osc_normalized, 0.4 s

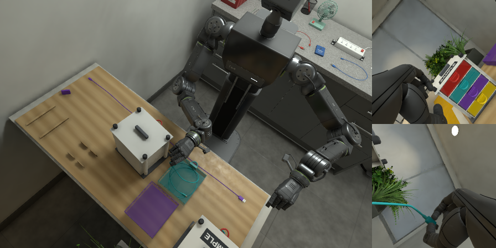R 676 -33 229, 81 -34 -47, 56 22 80, 2, tips 15 28 91, 16 47 92, 5 38 53, -9 36 47, -18 35 43. L 603 329 258, 51 -3 -86, -81 32 -49, 15, tips 14 -20 90, 14 -59 92, 6 -36 62, -8 -34 55, -18 -32 50. Base. Camera 944 83 1010, -49 -18 -85, -54 83 14

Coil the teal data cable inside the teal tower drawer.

[0.291, -0.086, -0.008, -0.326, 0.234, -0.090, 1.00, 0.000, 0.000, 0.000, 0.000, 0.000, 0.000, 0.000, 0.000, 0.000, 0.000, 0.000, 0.000, 0.000, 0.000, 0.000, 0.000, 0.000, 0.000, 0.000, 0.000, 0.000, 0.61, 0.000, 0.000, 0.000, 0.000, 0.000, 0.000, 0.000, 0.000, 0.000, 0.000, 0.000, 0.000, 0.000, 0.000, 0.000, 0.000, 0.000, 0.000]
